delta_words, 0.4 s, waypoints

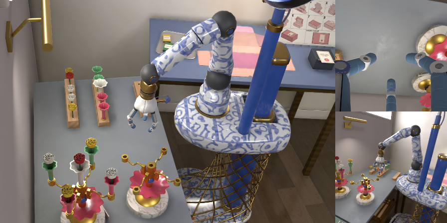R 22 1259 1283, -5 100 -4, -17 -5 -98, 60, tips 0 -38 147, 33 19 147, -33 19 147. Base. Camera 1489, 7 68 73, 100 -10 0

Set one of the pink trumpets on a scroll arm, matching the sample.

R left 91 down 28 away 113 tipnear 2 cw 15 tipleft 3 open 1t500499500i500499500m500500500
